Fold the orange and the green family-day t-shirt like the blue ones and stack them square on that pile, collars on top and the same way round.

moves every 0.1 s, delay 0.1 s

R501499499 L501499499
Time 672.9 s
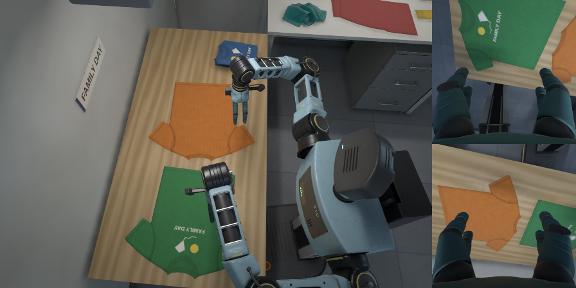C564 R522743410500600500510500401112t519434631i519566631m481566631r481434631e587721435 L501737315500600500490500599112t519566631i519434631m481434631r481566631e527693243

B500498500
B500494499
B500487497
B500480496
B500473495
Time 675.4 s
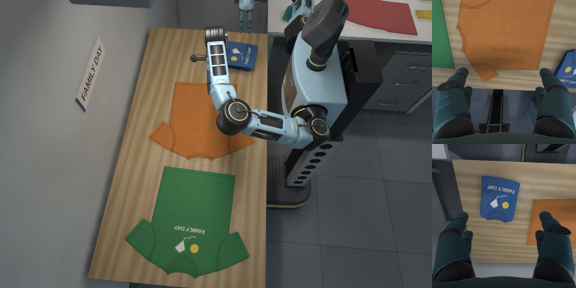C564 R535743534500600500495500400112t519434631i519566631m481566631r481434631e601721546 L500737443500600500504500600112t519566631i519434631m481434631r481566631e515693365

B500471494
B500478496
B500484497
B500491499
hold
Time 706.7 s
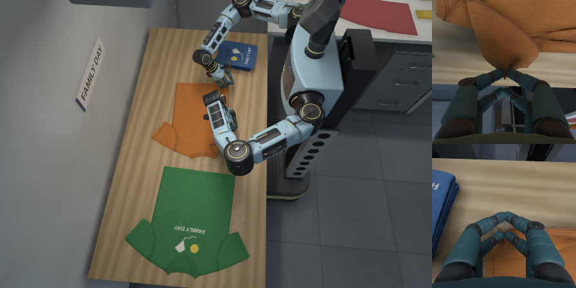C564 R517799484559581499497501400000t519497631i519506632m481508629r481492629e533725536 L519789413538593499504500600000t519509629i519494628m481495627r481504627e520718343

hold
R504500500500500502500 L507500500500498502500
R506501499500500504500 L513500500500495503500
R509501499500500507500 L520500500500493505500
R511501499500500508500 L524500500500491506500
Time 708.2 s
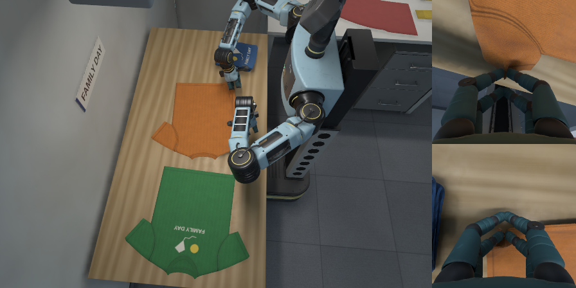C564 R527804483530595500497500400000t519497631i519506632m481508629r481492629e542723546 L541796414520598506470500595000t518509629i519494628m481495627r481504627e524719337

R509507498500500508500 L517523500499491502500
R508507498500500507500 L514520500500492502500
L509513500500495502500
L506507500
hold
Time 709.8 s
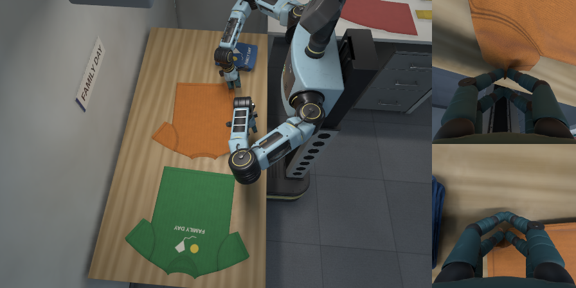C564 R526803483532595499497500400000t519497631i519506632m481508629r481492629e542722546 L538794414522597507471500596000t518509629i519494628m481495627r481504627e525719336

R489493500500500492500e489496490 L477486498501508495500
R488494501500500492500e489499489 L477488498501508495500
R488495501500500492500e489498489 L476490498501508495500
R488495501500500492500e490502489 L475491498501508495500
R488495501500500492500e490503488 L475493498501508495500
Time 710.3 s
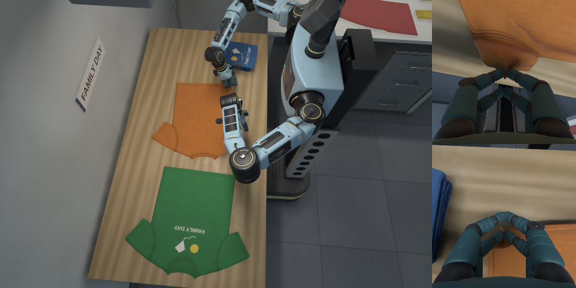C564 R521800483542591499497500400000t519497631i519506632m481508629r481492629e538722542 L529788413529595506481500598000t519509629i519494628m481495627r481504627e525717336

R488496501500500492500e490502488 L474495499501509495500
R488497501500500492500e489504486 L474496499500509495500
R487499501500500492500 L474499499500508494500
R487500500500500492500 L474500499500508494500
R487501501500500492500 L475503498500508494500
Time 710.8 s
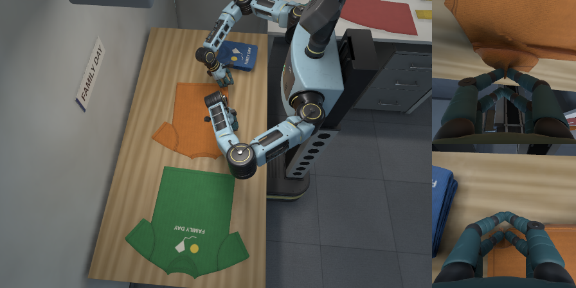C564 R516798483553585499497501400000t519497631i519506632m481508629r481492629e534723537 L519786412537593503493500600000t519509629i519494628m481495627r481504627e522717340

R488501500500500492500 L475504498500508495500
R488502501500500492500 L476506499500508495500
R488502501500500492500 L476507499500508495500e490504521
R488502501500500493500 L477509499500508495500e490503522
R489503500499500493500 L478511499500508496500e491505522
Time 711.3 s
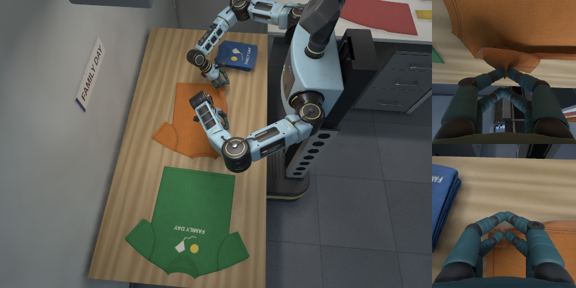C564 R511799484562578499497501400000t519497631i519506632m481508629r481492629e530726531 L508788412545589498504500600000t519509629i519494628m481495627r481504627e518719347

R490503500500500494500 L479513498500507496500
R491503501500500494500 L481514499500507496500
R491504501500500494500 L483514498499507496500
R492504501500500494500 L484514499499507497500
R493504500500500494500 L485514499499506498500
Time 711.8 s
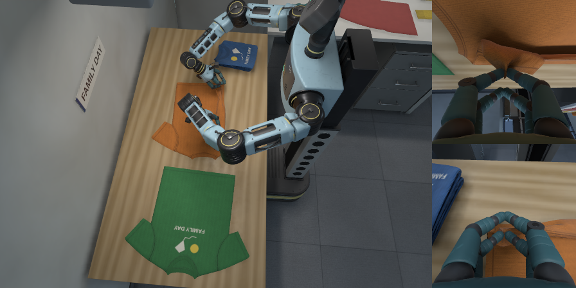C564 R506800484569572498497501400000t519497631i519506632m481508629r481492629e527729524 L500793411551586493514500599000t519509629i519494628m481495627r481504627e515722356

R494504500500500494500 L486515499500506498500
R494505500500500494500 L487515499500506498500
R496505500500500495500 L489514499500506499500
R497503500500500496500 L493510500
hold
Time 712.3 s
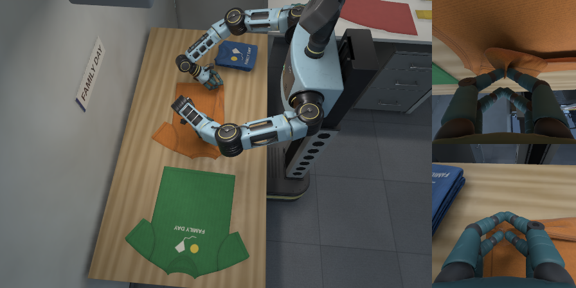C564 R503802484575566498497500400000t519497631i519506632m481508629r481492629e525733515 L494799411553584488522499597000t519509629i519494628m481495627r481504627e514726364

R501500500
hold
L501500499500500500500
hold
hold
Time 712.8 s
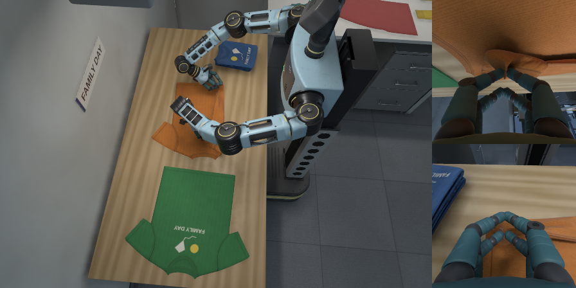C564 R503803484577564498497500400000t519497631i519506632m481508629r481492629e524734513 L493801411553584487524500597000t519509629i519494628m481495627r481504627e514726366

hold
Rt500522486i500465474m500471481r500529481 Lt500484492i500522487m500521487r500480488
Rt500510493i500480487m500483491r500517491 Lt500487495i500517491m500516492r500485492
Rt500496499i500499497m500498500r500501500 Lt500490496i500513493m500512494r500488494
Rt500491500i500507499m500504502r500495502 Lt500492497i500511495m500510496r500491496
Rt500493501m500505502r500494502 Lt500494498i500508497m500507497r500494497
Rm500505502r500494502 Lt500496499i500504499m500504499r500497499
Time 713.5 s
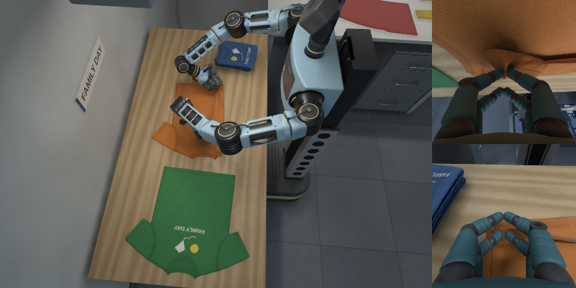C564 R503803484577564498497500400001t519491630i519508630m481510630r481490630e524734513 L493801410553584487524500597000t519509629i519493628m481494628r481505628e514727366

Rm500503501r500497501 Lt500498500i500502500m500501500r500499500
Rm500501500r500499500 Lt500499500i500501500m500500501r500500501
Rt500495500i500505500m500504500r500496500 Li500500501m500499500r500501501
Lt500503500i500496501m500496501r500505501
Lt500506501i500492502m500492502r500509502
Rm500502500 Lt500507501i500491501m500491501r500510501
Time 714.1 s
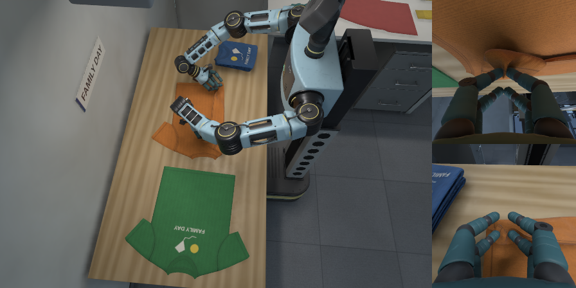C564 R503803484577564498497500400014t519484631i519515631m481515631r481484631e524734513 L493801410553584487524500597002t519510630i519492630m481492630r481508630e514727366

Lm500493501r500507501
hold
hold
hold
Rt500495500i500505500m500505500r500495500 Lt500505500i500495500m500495500r500505500
hold
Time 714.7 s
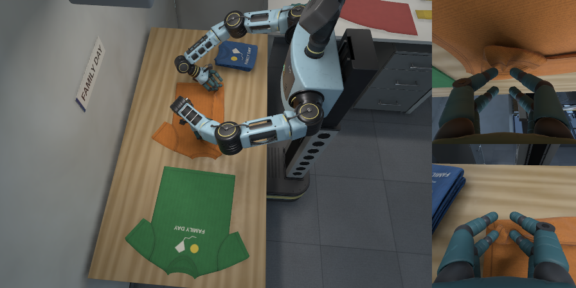C564 R503803484577564498497500400018t519483631i519517631m481517631r481483631e524734513 L493801410553584487524500597018t519517631i519483631m481483631r481517631e514727366

hold
hold
R500498500500500502500t500498500i500502500m500502500r500498500 L500498500500500501500t500502500i500498500m500498500r500502500
R498494500500500504500t500499500 L497494501500500502500
R495491501500500507500t500498500i500502500m500502500r500498500 L494491501501500504500t500502500i500498500m500497500r500503500
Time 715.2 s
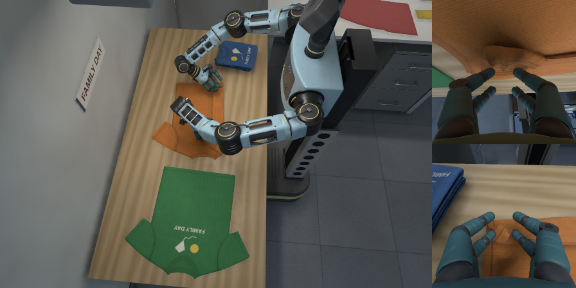C564 R503802484576565498497500400029t519477631i519522631m481522631r481477632e524734513 L493801411553584487524500597028t519522631i519478631m481478631r481522631e514727366

R492488501500500508500i500502500 L492489501501500505500m500498500r500502500
R489487501500500509500t500498500i500503500m500502500r500498500 L490488501501500505500t500502500i500498500m500497500r500503500
R488487501500500508500i500502500 L488487501501500505500i500498500
R486486502501500511500 L486486501502501507500m500499500r500501500
R485484502501500516500e502479516 L484484501503504510500
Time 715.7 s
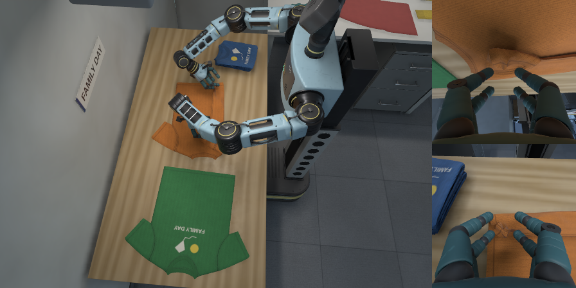C564 R499798484569573498497500400034t519475631i519525631m481525631r481475632e524730517 L488796411547587488524500597033t519525631i519475631m481475631r481525631e513724365

R483482502501500521500e504474522 L482482502504506514500
R481480502500500524500 L479480502505507515500
R479481502500500525500 L477480502505507516500
R478483502500500525500 L476483502505507516500
R477487502501500525500 L477488502506507517500
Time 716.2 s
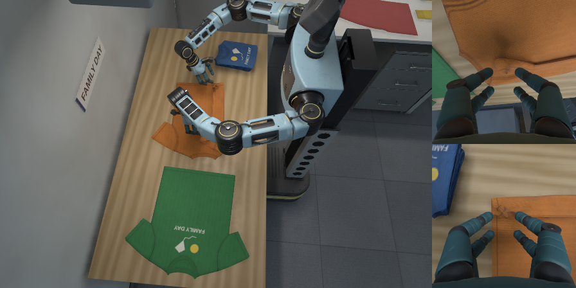C564 R490792485545589499497500400034t519475631i519525631m481525631r481475632e526721526 L480790412530595490532500595034t519525631i519475631m481475631r481525631e513718362

R478491502501500525500 L477493501507507517500
R478494502501500526500 L479497501508508517500
R479496502500500526500 L479499501508508517500
R479497502500500526500e509490515 L480499501508507518500
R479498502500500525500 L480499500508507518500
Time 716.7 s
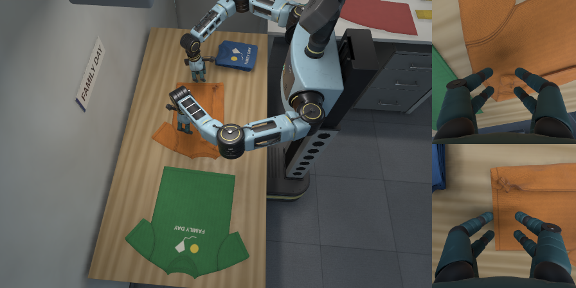C564 R480789486512599500497501400034t519475631i519525631m481525631r481475632e530715533 L470788413507600498542499591034t519525631i519475631m481475631r481525631e514715357

R483499501500500521500 L484500500507506515500
R489499500500500514500 L490500500
R495499500
hold
hold
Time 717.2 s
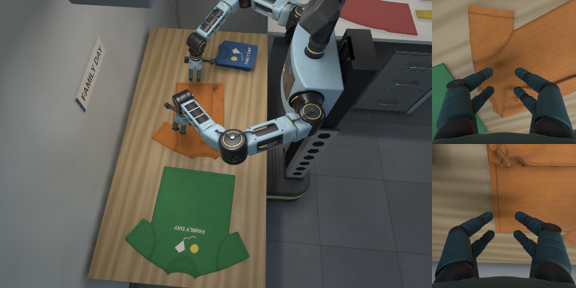C564 R474789487490599501497500400034t519475631i519525631m481525631r481475632e533713537 L464788413491600505547500588034t519525631i519475631m481475631r481525631e516715352

hold
R507501500500500501500t500501500i500499500m500499500r500501500 L507501500500498501500t500501500i500499500m500499500r500501500
R513503500r500502500 L514504501500495502500t500502500i500498500m500498500r500502500
R520505500500500502500t500505499i500493499m500492498r500508498 L521506503501492502500
R524507500500500502500t500504500i500496500m500496500r500504500 L526508504501489503500t500502500i500498500m500498500r500502500
R527508501500500503500t500508498i500489497m500488497r500512497 L531509505501488503500e504498491
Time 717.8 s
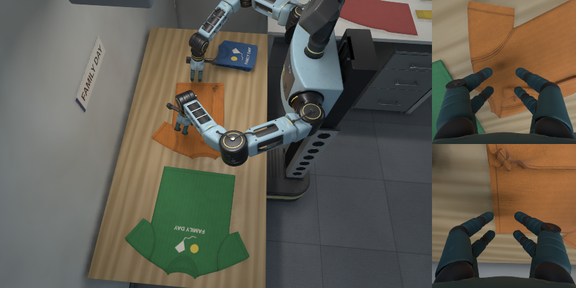C564 R477790487488599501497500400031t519476631i519524631m481523631r481477631e535713539 L467789414490599505544500590037t519527631i519473631m481473631r481527631e517715350

R529510501500500503500t500503500i500497500m500498500r500502500 L534510505501487503500t500503500i500497500m500497500r500502500
R531510501500500503500t500506498i500490497m500491497r500510497 L535511505501486502500i500498500m500498500r500502500
R533510500500500503500t500501501i500500501m500501501r500499501 L536512505501485502500t500503500i500497500m500497500r500503500
R533510500500500503500t500505499i500493498m500492498r500508498 L536512505501485502500
R532510500500500503500t500501502i500501502m500501502r500498502 L536512505501486503500t500502500i500498500m500497500r500503500
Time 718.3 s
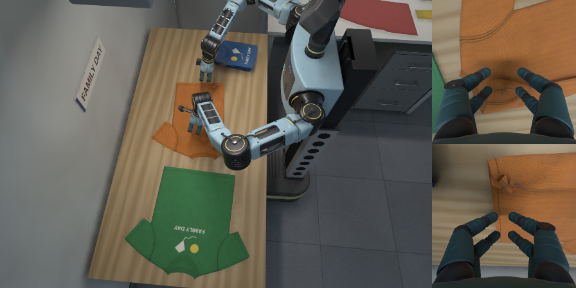C564 R488794487484599501497500400014t519484630i519514629m481514629r481486629e540714545 L480793416485599504527500596043t519530631i519471631m481471631r481529631e518715347

R530510500t500505499i500492498m500492498r500508498 L534511505501487503500i500498500m500498500
R528509500500500502500t500500501i500501502m500502502r500498502 L532510504501487503500t500502500i500498500m500498500r500502500
R525508500500500502500t500505498i500494498m500494498r500507498 L528509504501489502500
R521506500500500502500t500499501i500503502m500503502r500496502e507502505 L524507503500490502500
R514504500m500503501r500497501e503499502 L516505502500494501500
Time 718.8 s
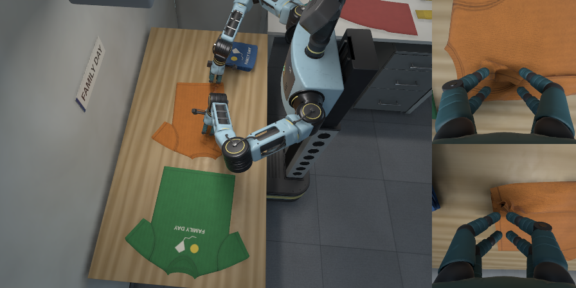C564 R499798487480598501497500400007t519487630i519511630m481511630r481489630e545716549 L492797417480598502508500600048t519532631i519468631m481468631r481532631e519718346

R508502500
L504501500
hold
hold
R506504501500500504500 L506504494501503504500i500501500m500501500r500499500
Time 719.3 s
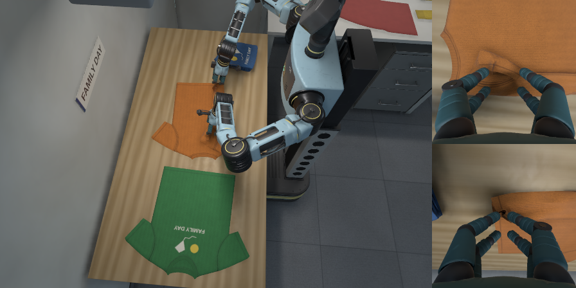C564 R502799488479598501497500400010t519487631i519513631m481514631r481487631e546716550 L496799418479598501503500600048t519533631i519468631m481468631r481532631e519719346

R510508501500500508500 L511508489501505509500t500494499i500509499m500509499r500491499
R513512501501500511500 L514511486501508513500t500495500i500505500m500505500r500495500
R513511500500500512500 L513511486501509514500t500495500i500505500m500505500r500495500
R510511500500500511500 L509511490501508513500i500503500m500503500r500497500
R506510499500500509500 L505510494501506511500t500490498i500515496m500515496r500485496
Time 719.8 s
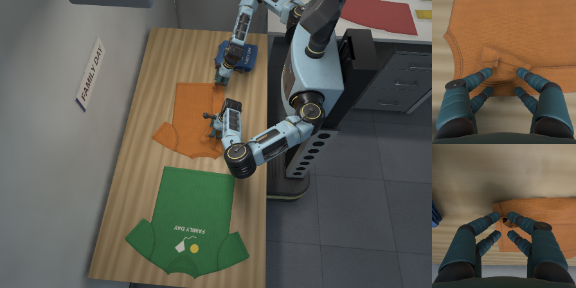C564 R506802488468595501497500400010t519487631i519513631m481514631r481487631e549718552 L499802414467594504511500599037t519527631i519474631m481474631r481526631e521720342

R502510499500500507500 L502510497501504508500t500496499i500506499m500507499r500494499
R499509499500500505500 L499509499501502505500t500500501i500498501m500498501r500502501
R497508500500500504500 L496507500501501504500t500504501
R496506500 L494506500
R494504500500500502500 L492504500500500502500
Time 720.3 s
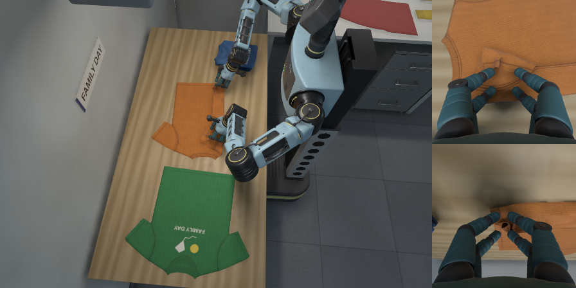C564 R505806488461592501497500400010t519487631i519513631m481514631r481487631e550722552 L499806413458591507516500599032t519525631i519477631m481477631r481523631e523723340

R493503500 L490503501e497498503
R491502500 L486501502500500501500e496497506
R490501500 L483501504e495497507
R489500500 L481501504e495497507
R490500500 L480501505
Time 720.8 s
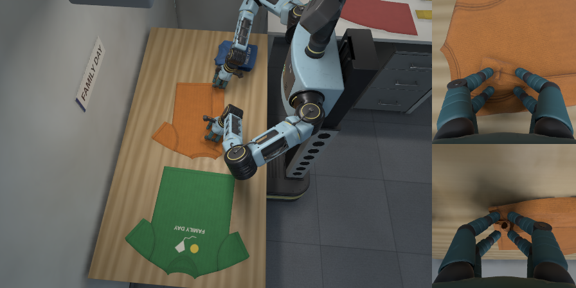C564 R502808488460591501497500400010t519487631i519513631m481514631r481487631e548722551 L494807414457590507516500599034t519525631i519475631m481475631r481525631e522723342

R490500500 L480500504
R490500500 L479499504
R490500501 L480499504
R490500501 L479499504
R490500501 L480500504
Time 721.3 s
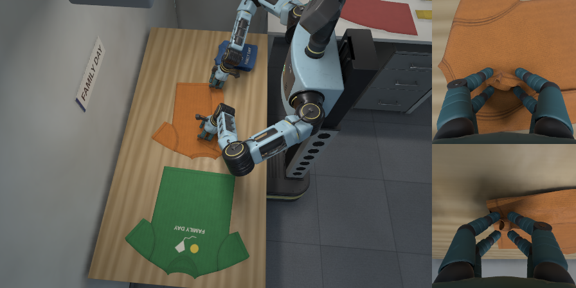C564 R498808488460591501497500400010t519487631i519513631m481514631r481487631e547722550 L485807416457590507516500599034t519525631i519475631m481475631r481525631e520722345

R490500501 L479500504
R490499501 L480500504
R490499500 L479499504
R489499500 L480499504
R489499500 L480499504
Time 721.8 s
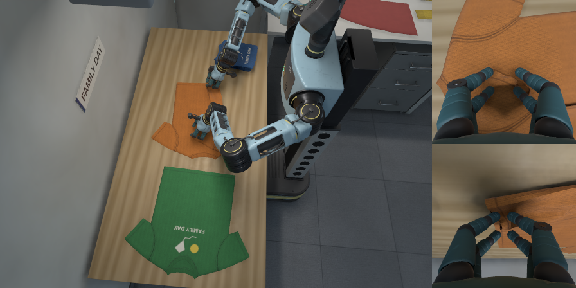C564 R493808489460591501497500400010t519487631i519513631m481514631r481487631e545722549 L477807418457590507516500599034t519525631i519475631m481475631r481525631e519723348

R490499501 L480499504500500500500
R490499501500500499500 L479499504500500499500
R489499501500500498500 L479499503500500498500
R488499501500500497500t500497500i500503500m500503500r500497500 L479498503500501498500
R487498500500500496500e489494491 L479497502500503497500
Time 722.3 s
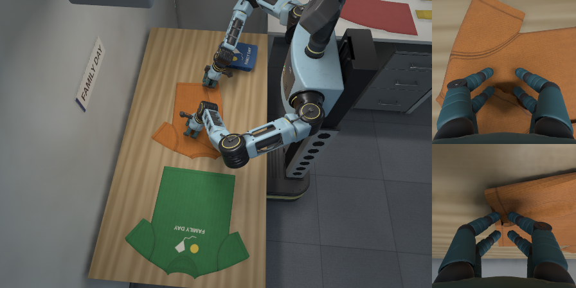C564 R489808489461592501497500400011t519486631i519513631m481514631r481487631e544722548 L468807419458591507516500599034t519525631i519475631m481475631r481525631e517723352

R485496499500500496500t500494500i500506500m500505500r500494500 L479496501499505495500
R482491498500500494500t500495500i500506500m500506500r500494500 L478492499498507493500
R480486497500500493500t500495500i500506500r500494500 L478487498498509492500
R477480496500500492500t500493500i500507500m500507500r500493500 L478481498498511492500
R476477496500500492500 L480478498498512492500
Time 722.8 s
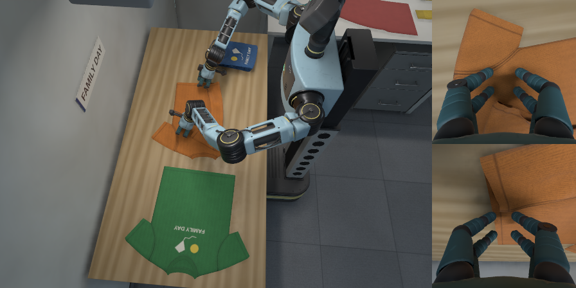C564 R482805489468595501497500400025t519479631i519521631m481521631r481479631e540719544 L459805419467594508524500597034t519525631i519475631m481475631r481525631e515721356

R482482496 L486482499499509494500
R490489497
R497495499500500499500
L500498500
hold
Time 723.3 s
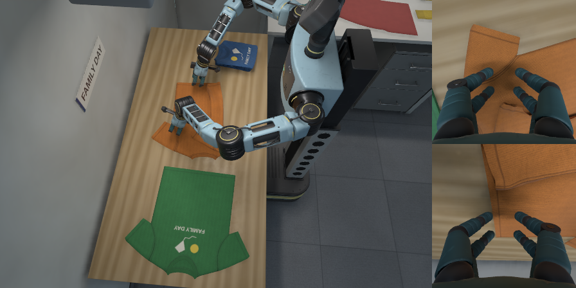C564 R476800488474597501497500400034t519474631i519525631m481525631r481475631e536716541 L455800419474596509533500594034t519525631i519475631m481475631r481525631e514720358

hold
B503500500
B513500500
B526500500
B536500500
B540500500
